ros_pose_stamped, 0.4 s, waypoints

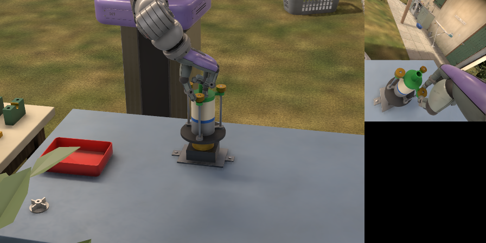R 606 409 1002, 1 0 -100, -69 72 0, 1, tips 14 32 122, 17 64 123, 7 31 73, -8 28 66, -16 31 57. Base. Camera 1735 776 1561, -83 -30 -47, -33 94 -2
pose: {position: {x: 0.6056, y: 0.4094, z: 1.0018}, orientation: {x: -0.373, y: 0.928, z: -0.001, w: 0.003}}
gripper: {position: 0.0011}
thumb: {thumb_x: 0.0136, thumb_y: 0.0316, thumb_z: 0.1215}
index: {index_x: 0.0173, index_y: 0.0639, index_z: 0.1227}
middle: {middle_x: 0.0068, middle_y: 0.0315, middle_z: 0.0726}
ring: {ring_x: -0.0080, ring_y: 0.0279, ring_z: 0.0661}
little: {little_x: -0.0164, little_y: 0.0307, little_z: 0.0568}
base: {forward: 0.0000, left: 0.0000, turn_left: 0.000}

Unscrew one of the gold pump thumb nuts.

pose: {position: {x: 0.6055, y: 0.4084, z: 1.0026}, orientation: {x: -0.559, y: 0.829, z: 0.000, w: -0.002}}
gripper: {position: 0.0000}
thumb: {thumb_x: 0.0179, thumb_y: 0.0510, thumb_z: 0.1143}
index: {index_x: 0.0183, index_y: 0.0439, index_z: 0.1167}
middle: {middle_x: 0.0067, middle_y: 0.0317, middle_z: 0.0712}
ring: {ring_x: -0.0080, ring_y: 0.0289, ring_z: 0.0631}
little: {little_x: -0.0160, little_y: 0.0308, little_z: 0.0571}
base: {forward: 0.0001, left: -0.0002, turn_left: 0.000}
